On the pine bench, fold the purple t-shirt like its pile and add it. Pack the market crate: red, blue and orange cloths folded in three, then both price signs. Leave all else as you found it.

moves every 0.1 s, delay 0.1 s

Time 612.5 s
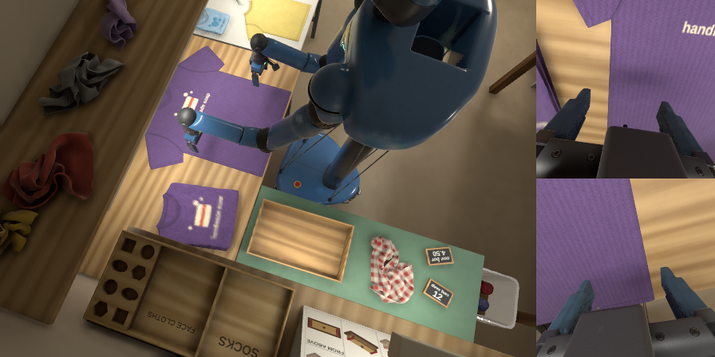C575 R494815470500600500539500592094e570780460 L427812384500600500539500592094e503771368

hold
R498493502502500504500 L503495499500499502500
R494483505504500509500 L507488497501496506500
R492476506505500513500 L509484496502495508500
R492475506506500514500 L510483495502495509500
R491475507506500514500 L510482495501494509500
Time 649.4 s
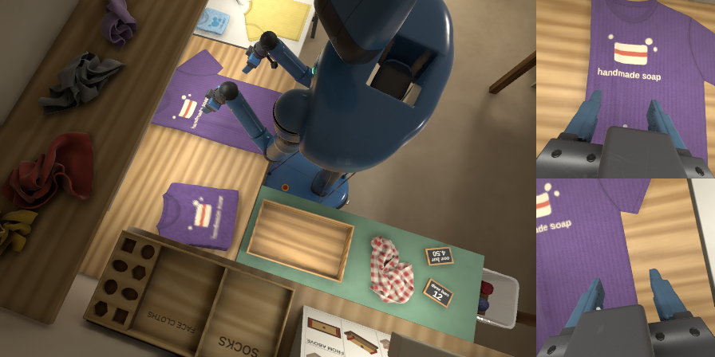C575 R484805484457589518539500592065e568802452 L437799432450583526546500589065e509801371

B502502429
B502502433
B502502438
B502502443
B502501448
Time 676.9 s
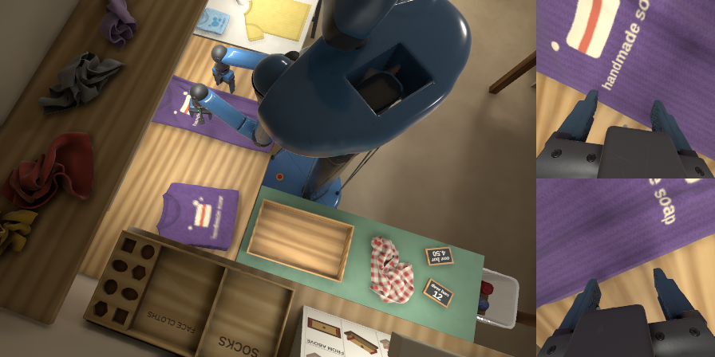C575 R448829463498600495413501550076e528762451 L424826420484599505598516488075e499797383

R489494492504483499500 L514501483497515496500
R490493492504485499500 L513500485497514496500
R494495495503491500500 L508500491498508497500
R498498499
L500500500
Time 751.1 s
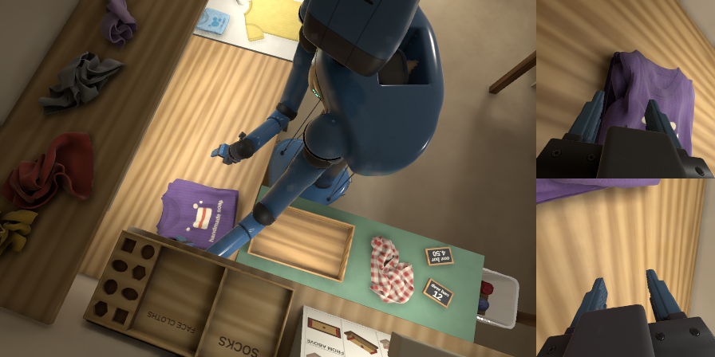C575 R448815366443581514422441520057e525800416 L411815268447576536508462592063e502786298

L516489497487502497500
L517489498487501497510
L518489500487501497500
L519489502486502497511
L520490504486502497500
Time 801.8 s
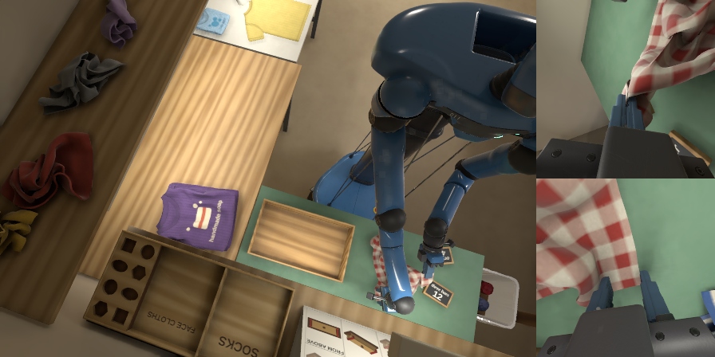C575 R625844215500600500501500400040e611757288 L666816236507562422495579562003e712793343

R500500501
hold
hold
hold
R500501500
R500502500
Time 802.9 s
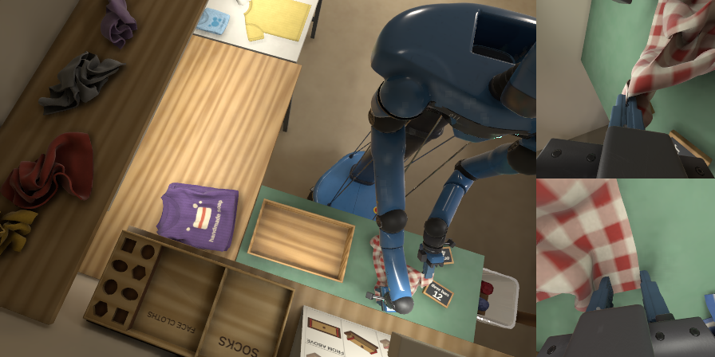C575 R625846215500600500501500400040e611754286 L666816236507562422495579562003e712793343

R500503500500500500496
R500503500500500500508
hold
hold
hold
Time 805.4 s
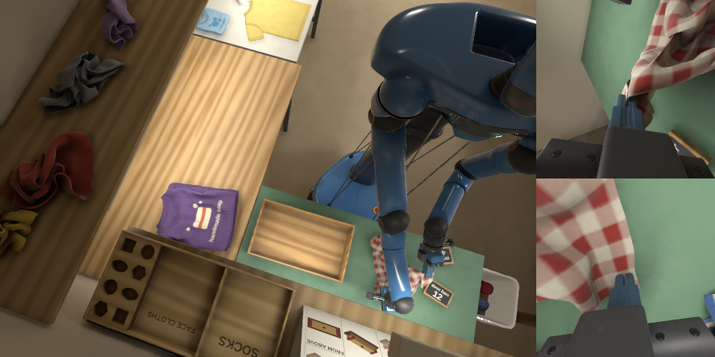C575 R625846215500600500501500400000e611752285 L666816237507562422495579562003e712793343

R500500499500500500500
hold
R500501500
hold
hold
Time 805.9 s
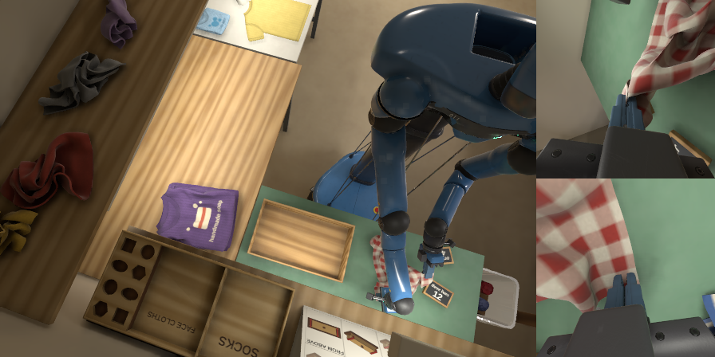C575 R625845214500600500501500400006e611752285 L666816236507562422495579562003e712793343

R500498501500500500513
R500496501500500500536
R500497502
R500498503
R500499502
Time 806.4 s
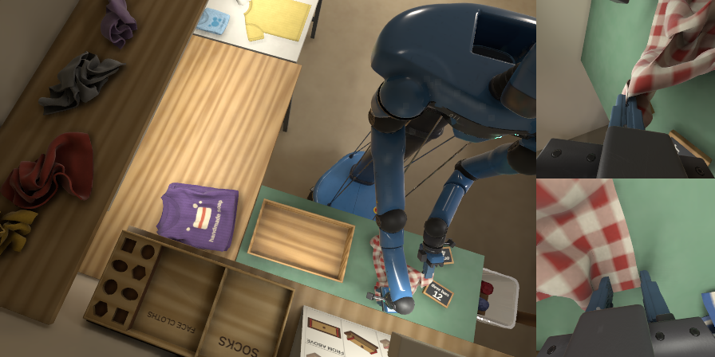C575 R625844215500600499501499400042e611758289 L666816236507562422495579562003e712793343

R500500501
R500502500
R500504500
R500503500
hold
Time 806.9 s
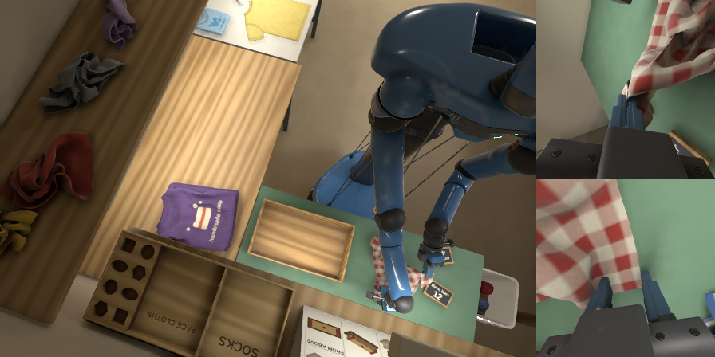C575 R625845215500600499501499400042e611757288 L666816236507562422495579562003e712793343

hold
R500501500
R500503500
R500504500
hold
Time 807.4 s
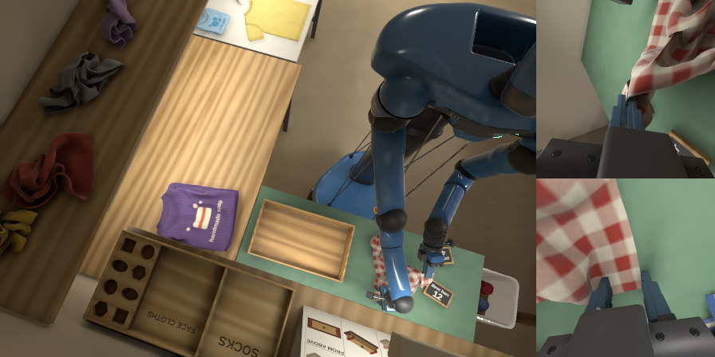C575 R625845215500600500501500400042e611755287 L666816237507562422495579562003e712792343

hold
R500505500
hold
R500504500
hold
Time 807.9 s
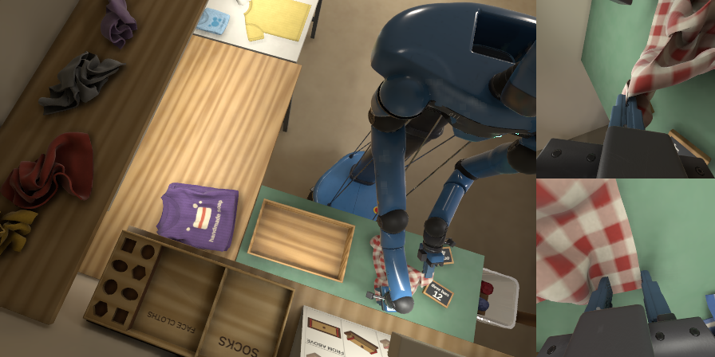C575 R625846215500600500501500400042e611754286 L666816237507562422495579562003e712793343

hold
hold
hold
R500504500500500500495
hold
hold
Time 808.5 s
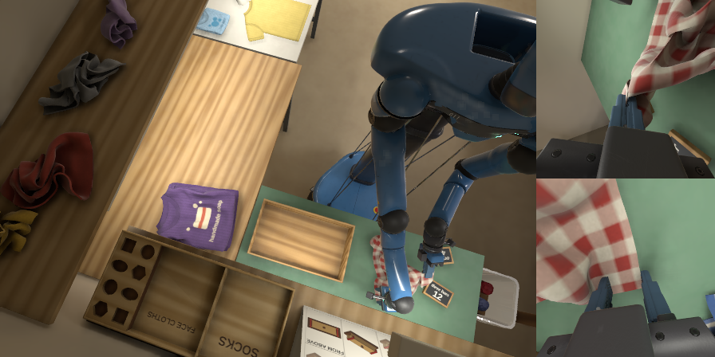C575 R625846215500600500501500400041e611753286 L666816237507562422495579562003e712793343

hold
hold
hold
R500505501500500500494
hold
R500504501
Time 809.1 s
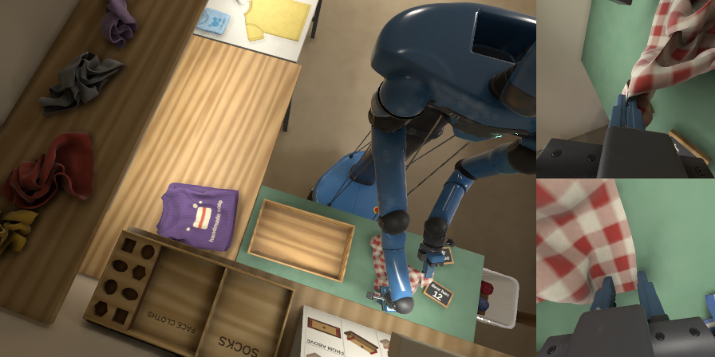C575 R625846215500600500500500400033e612752285 L666816237507562422495579562003e712793343

hold
R500504501500500500494
hold
hold
R500505501
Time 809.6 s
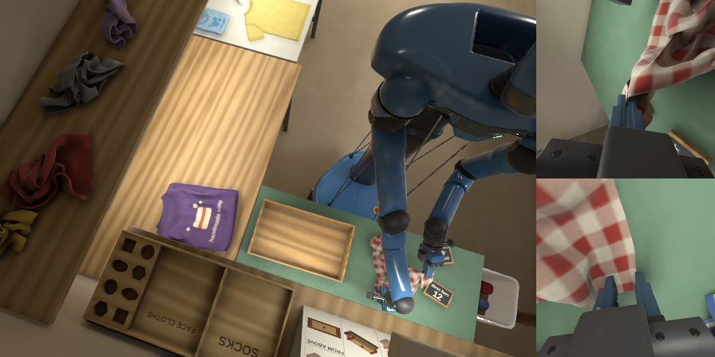C575 R625846215500600500500500400027e612753286 L666816237507562422495579562003e712793343

R500505501500500500494
hold
R499504501
hold
R499504501500500500494
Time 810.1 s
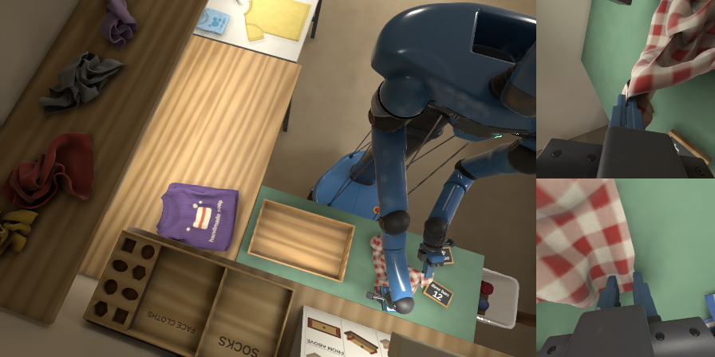C575 R625846215500600500500500400022e612752285 L666816237507562422495579562003e712793343

hold
R500504501
hold
R500505501500500500494
hold
hold
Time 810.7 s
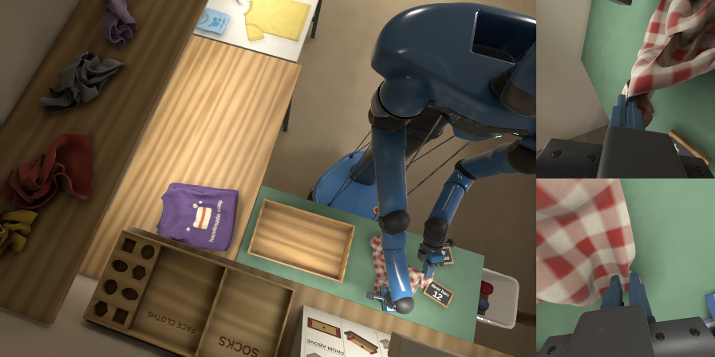C575 R625846215500600500500500400014e612752285 L666816237507562422495579562003e712793343

R500504501
R500504501500499500494
hold
hold
hold
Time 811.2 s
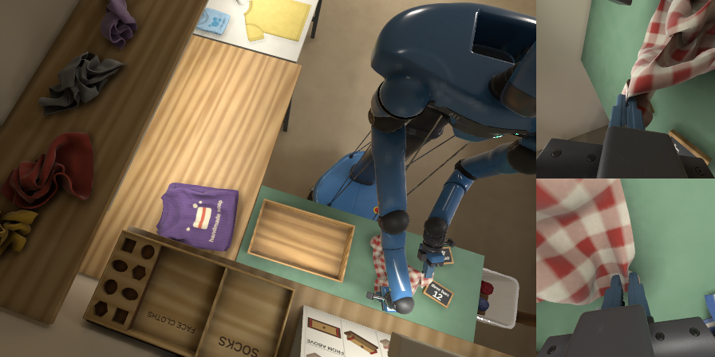C575 R625846215500600500501500400012e612753286 L666816237507562422495579562003e712793343

R500505501500500500494
hold
R500504501500500499495
R500504501500500499495
R500505501500500500495
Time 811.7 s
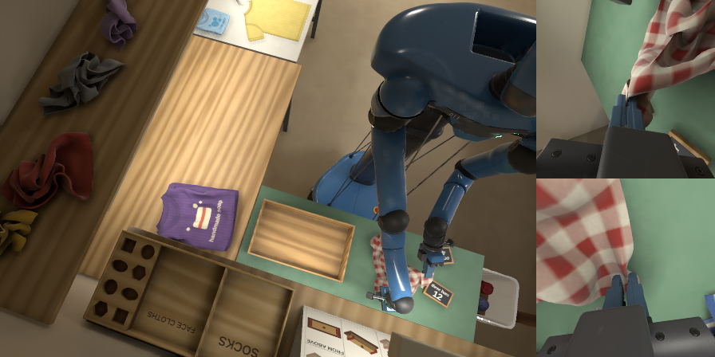C575 R625846215500600500501500400009e611754286 L666816237507562422495579562003e712793343

hold
hold
hold
hold
R500502501
R500499501
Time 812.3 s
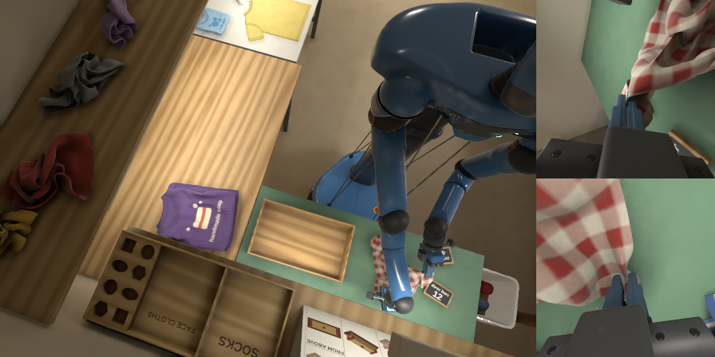C575 R625845215500600500501500400008e611754286 L666816237507562422495579562003e712793343

R500496501
R500493501
R500490501
R500490501
R500493500
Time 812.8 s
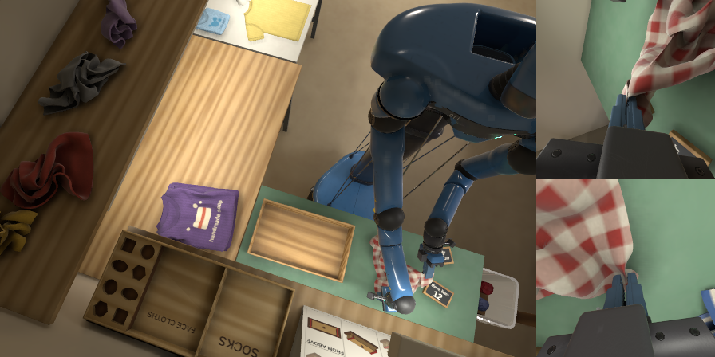C575 R625842215500600500501500400008e610760290 L666816237507562422495579562003e712793343

hold
hold
hold
R497493504497501500500 L500497500500501500500
R495485509495502500500 L501495500500503500500
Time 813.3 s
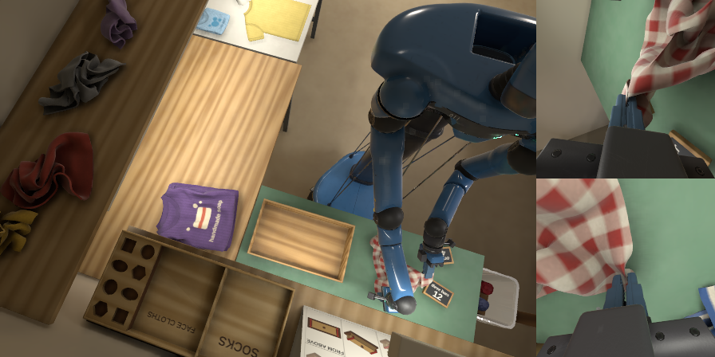C575 R625840215500600498500498400008e610763293 L666815236506562422495578562003e712793343

R494483513494502500500 L501494501501504500500
R495483512494502501500 L501493501501503500500
R495484512494502501500 L501494500501503500500
R495484512494503500500 L502494499501503500500
R495484512494503500500 L502494499500503499500
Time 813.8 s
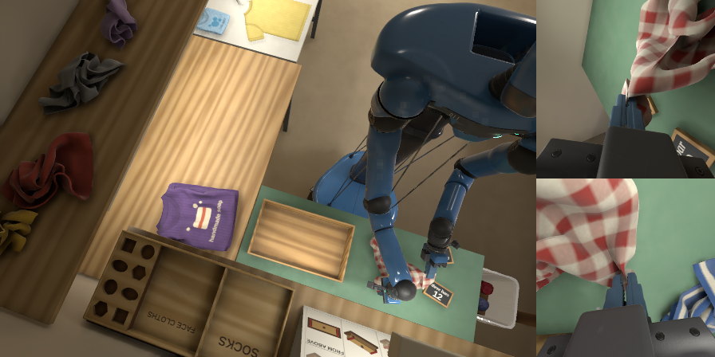C575 R622830222499599486496486401008e607778308 L667812236501563423499577563003e712792345

R495484512494502501500 L501494500500503499500
R495484512494502501500 L500493500501503500500
R495484512494502500500 L500493500501504500500
R496484512494502500500 L501493499501504500500
R496484512495503501500 L501493499500503500500
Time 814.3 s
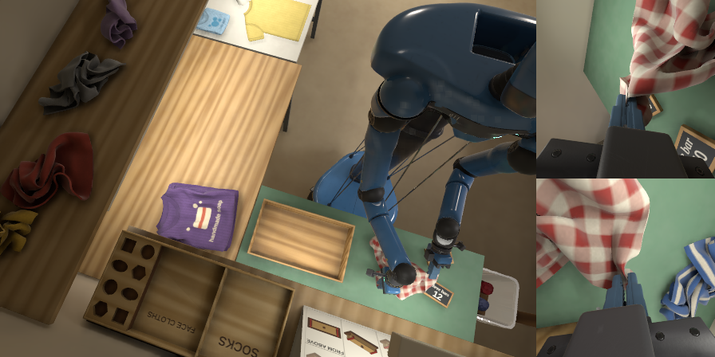C575 R619821229498597474492474404008e605785319 L667809236496564424503576564003e711792346

R496485513495503501500 L501493500500503500500
R496485513494503501500 L501493500501503500500
R496485513494503501500 L501492500501503500500
R495485513494503501500 L500492500500503500500
R495485513494503501500 L501493500500503499500
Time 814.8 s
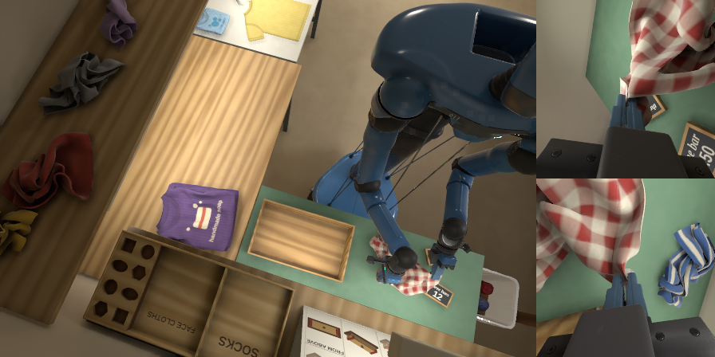C575 R617813236495593464487463408008e604789329 L667805236492565424507576565003e710792346

R496485514494503502500 L501493500501503499500
R497485514495503502500 L501493500501503500500
R497485514495503501500 L501492500501503500500
R496485514494503501500 L501492500501503500500
R496485514494503501500 L500492499500503500500
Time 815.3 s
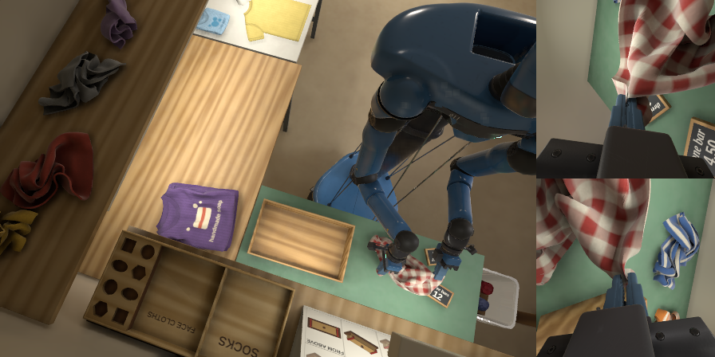C575 R615804243490588454483453413008e603792338 L668801236488566426511575565003e708793345

R496485514494503501500 L500492499500503500500
R496486515494503501500 L501491500501503500500
R497486515494503501500 L501491500501503500500
R497487514495503501500 L501492500501503500500
R498492509497502501500
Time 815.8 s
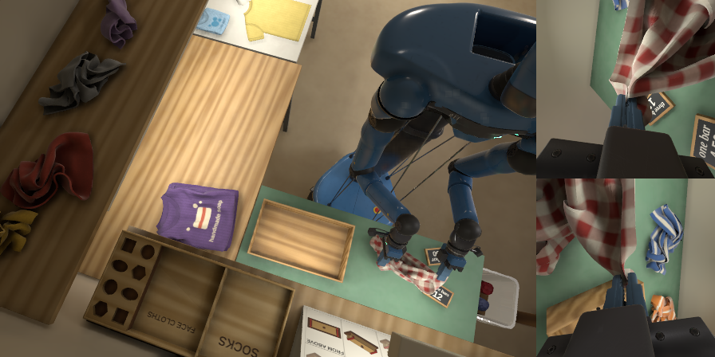C575 R613797252486582445479443420008e601794346 L668796236483567428514574565003e706793344

hold
hold
hold
hold
hold
hold
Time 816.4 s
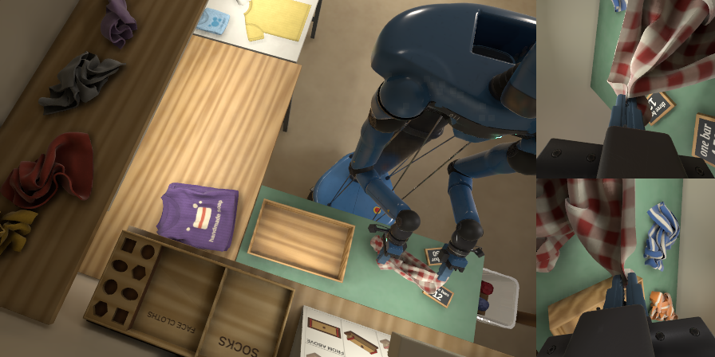C575 R613796252485582445479443421008e601794347 L668796235483567428515574565003e706793343

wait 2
L500499500500500499509
L502499499
L504500499
L506500498
L506500498500500500509
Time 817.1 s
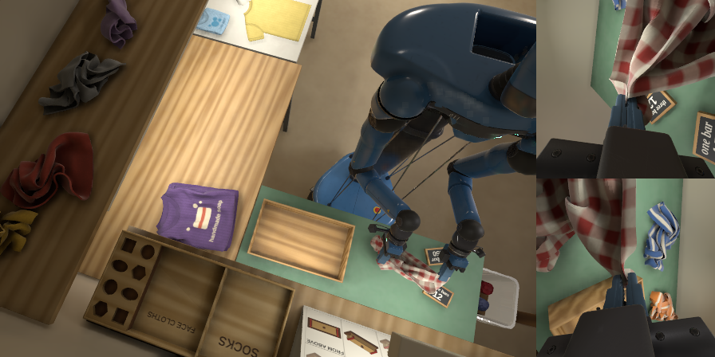C575 R613796252485582445479443421008e601794347 L670796235484567428515574566003e705793343

L505499499
L505500499
L505500498
L506500498
L506499499
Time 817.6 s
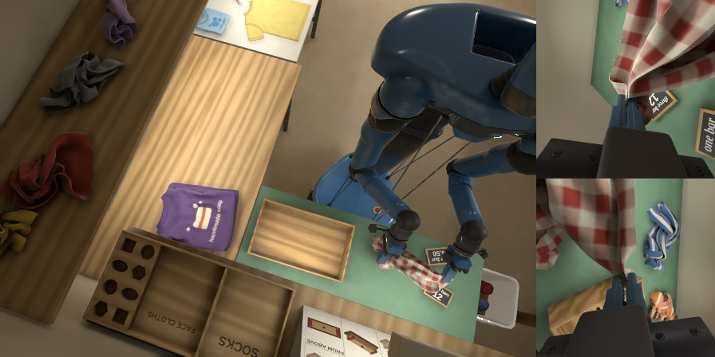C575 R613796252485582445479443421008e601794347 L673796234484567428515574566003e704793344

L506499499
L506500498
L505500498
L505500498
L506499499
